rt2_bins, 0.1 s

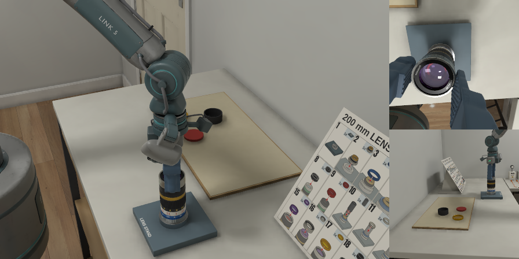R 429 -316 141, -2 -5 -100, -33 -94 5, 55. Base. Camera 172 -1038 757, 33 78 -53, 92 -40 0

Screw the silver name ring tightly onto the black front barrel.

0 128 128 128 128 128 128 56 128 128 128
